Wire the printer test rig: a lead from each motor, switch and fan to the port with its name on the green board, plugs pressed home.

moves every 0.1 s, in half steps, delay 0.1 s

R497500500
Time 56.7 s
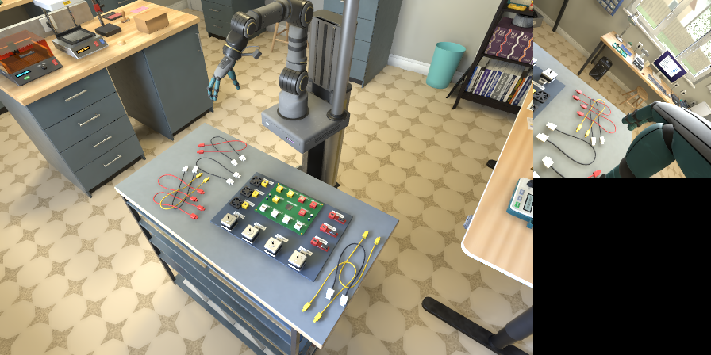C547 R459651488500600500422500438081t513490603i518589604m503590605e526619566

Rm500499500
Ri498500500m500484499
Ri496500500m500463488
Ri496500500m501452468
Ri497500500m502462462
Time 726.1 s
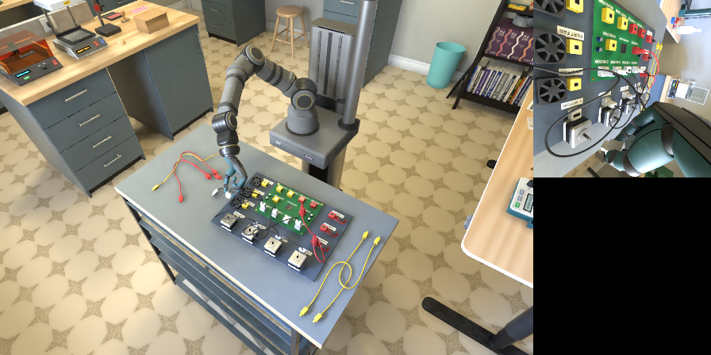C547 R461695414453566441587525458005t513529604i512555606m505538553e479643525

R507520492485520466500
R505532493487516472500
R503544495489512480500
R502546496
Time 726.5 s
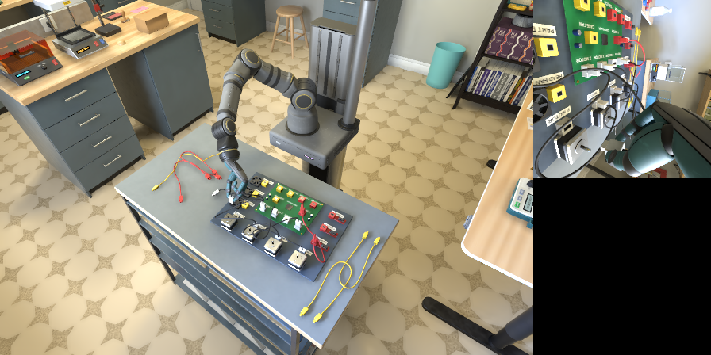C547 R463701412460569440584502446005t513529604i512555606m505538553e474649527

R502540499
R500524500
hold
R500502500
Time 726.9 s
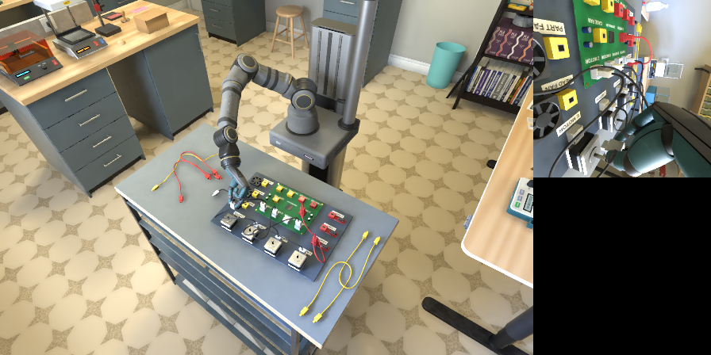C547 R463707412460569440583500445005t513529604i512555606m505538553e472652527

hold
hold
hold
hold
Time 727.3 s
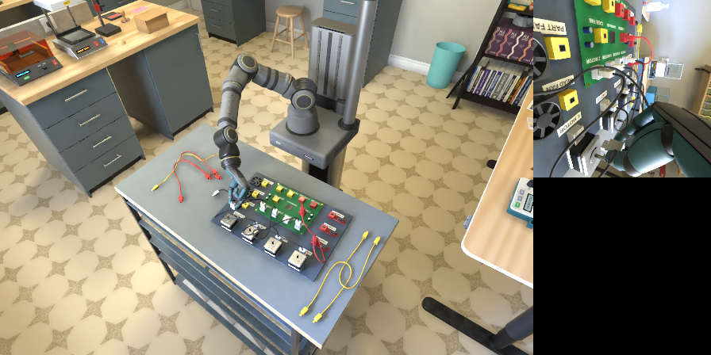C547 R463707412460569440583500445005t513529604i512555606m505538553e472652527

hold
R500502500502500499500
R499506498505502496500
R499514498506502495500
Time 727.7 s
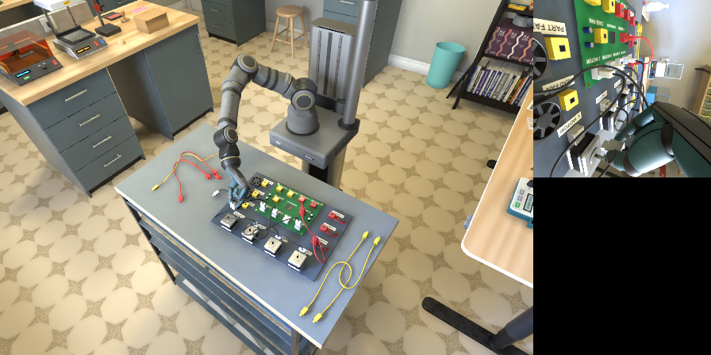C547 R463707412460570440583500445005t513529604i512555606m505538553e472652527

R497520497509502492500
R499526496511502491500
R499526496511504491500
R499524496509504492500
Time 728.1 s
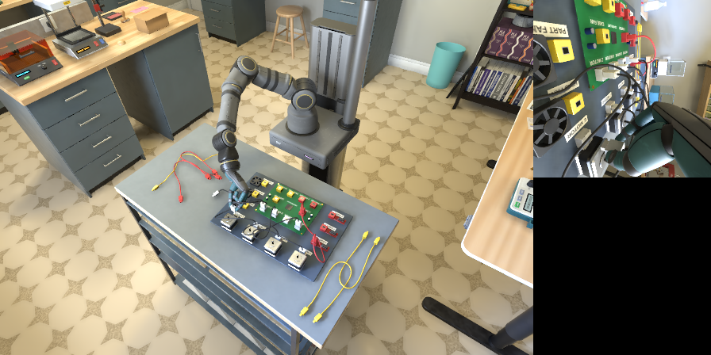C547 R463711411463575446582500443005t513529604i512555606m505538553e472653523

R500522497508502494500
R499518498
R500514500
R500510500
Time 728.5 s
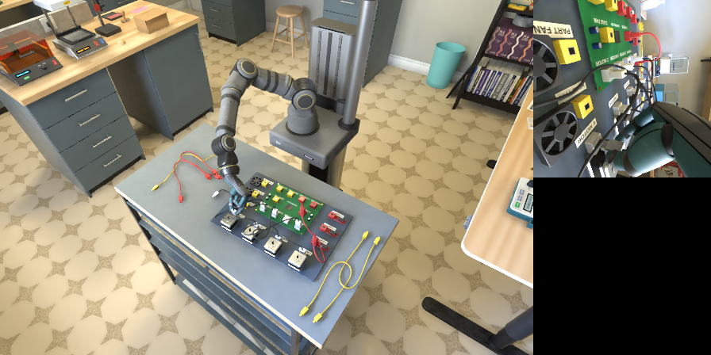C547 R463715411465578449582499443005t513529604i512555606m505538553e472654522

R500508500
R500508500
hold
hold
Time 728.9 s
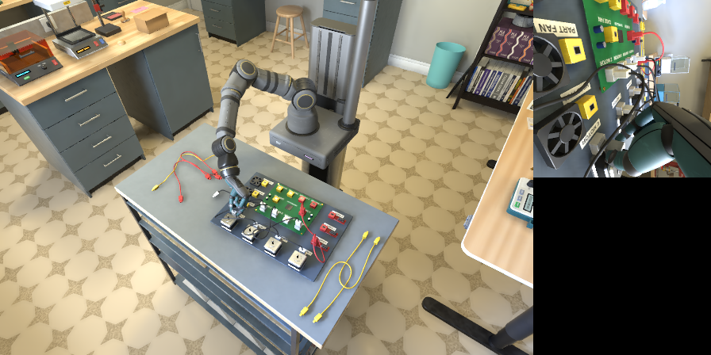C547 R463716411465578449582499443005t513529604i512555606m505538553e472655521

hold
hold
hold
hold
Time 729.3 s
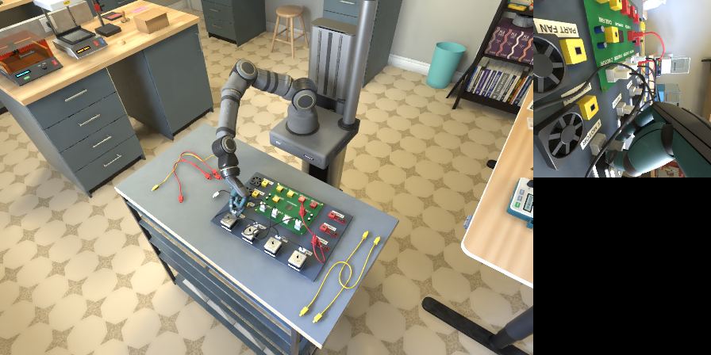C547 R463716411465578449582499443005t513529604i512555606m505538553e472655521

R498502501
hold
R498504501
Rt502511497i502489497
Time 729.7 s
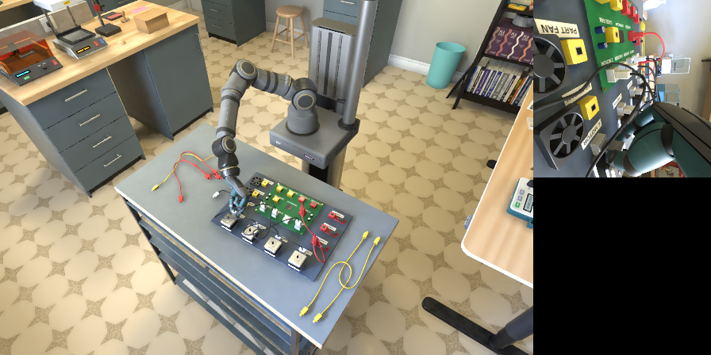C547 R463717411465578449582499443005t513529604i512555606m505538553e472655521

R499502498t502513496i502487496
Rt502514495i502485495
Rt503516494i503483495
Rt503518493i503482494
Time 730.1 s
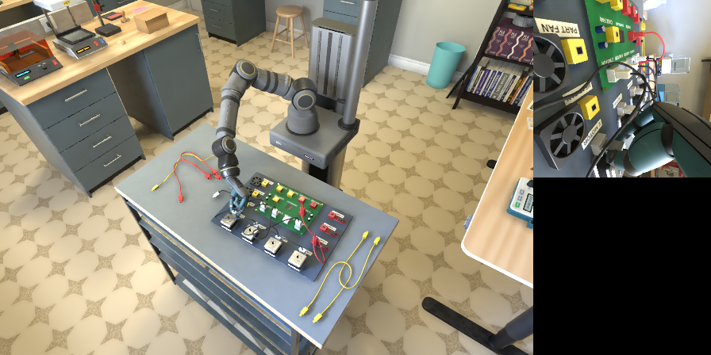C547 R463717411465578449582499443004t513530604i512555606m505538553e472655521

Rt503519492i503481493
hold
R500502500502500499500t502518493
R499500498512500493500
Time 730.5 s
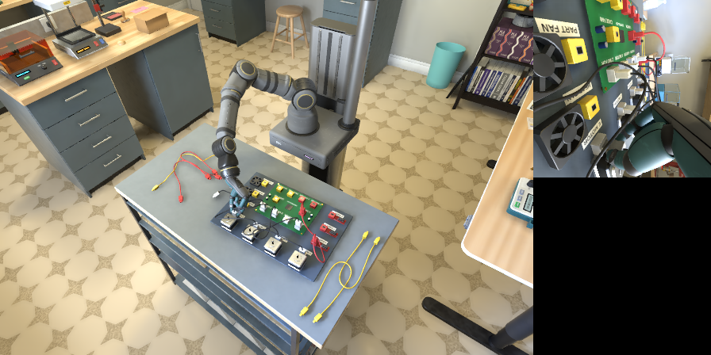C547 R463717411465578449582499443004t513530604i512555606m505538553e472655521

R497500497521500485500t502516494i503482494
R496498495528500480500
R496498495529500479500
R496498495531500478500
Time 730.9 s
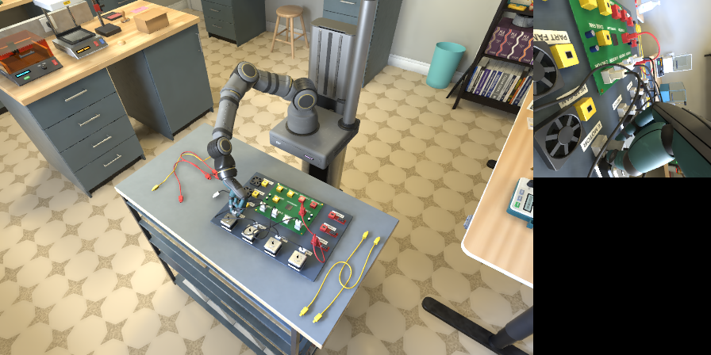C547 R463717411473588460582499443004t512530604i512555606m505538553e473655515

R496498495532500479500
R496498495532500479500
R496498495530500480500
R496500495531500478500
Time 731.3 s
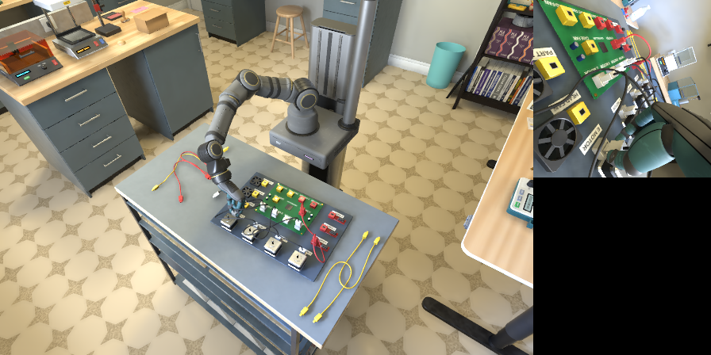C547 R463717410483596476582500443004t512530604i512555606m505538553e474657508

R497500497529500479500t502515495
R499500498521500485500
hold
hold
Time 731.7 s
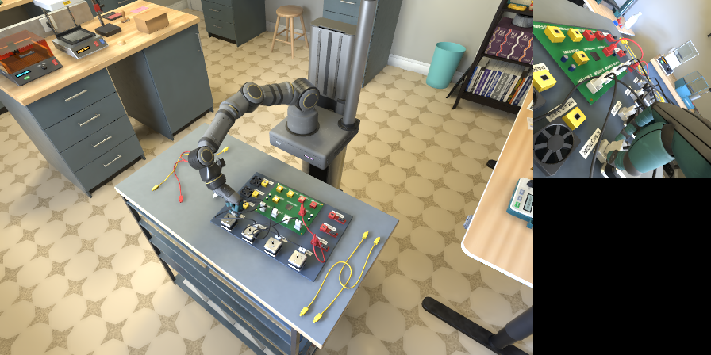C547 R463717410494599491582499443004t511530604i512555606m505538553e477664497

hold
R501500504t503517493i503481493
Rt504518493i504480493
R501502504
